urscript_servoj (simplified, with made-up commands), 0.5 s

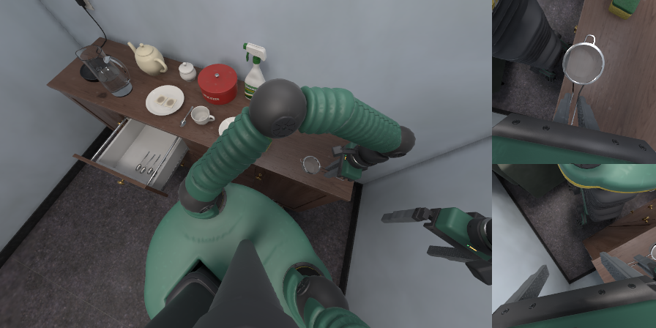R joints 4 -10 -14 115 -3 74 -17, 336 -298 1045, 0 0 -100, 0 100 0, 110. L joints -19 35 28 87 -21 68 -18, 430 -78 909, -3 11 -99, 94 34 1, 17. Torso joints 547. Base. Camera 75 34 1508, 28 23 -93, 64 -77 0
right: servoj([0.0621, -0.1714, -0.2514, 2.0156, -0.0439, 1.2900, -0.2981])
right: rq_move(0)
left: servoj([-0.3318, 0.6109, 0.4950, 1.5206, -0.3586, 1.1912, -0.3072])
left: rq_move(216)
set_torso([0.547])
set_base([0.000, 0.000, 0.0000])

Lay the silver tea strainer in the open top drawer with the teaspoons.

right: servoj([0.0622, -0.1723, -0.2513, 2.0164, -0.0443, 1.2891, -0.2978])
left: servoj([-0.3287, 0.5683, 0.5066, 1.5485, -0.3397, 1.2124, -0.3027])
left: rq_move(231)
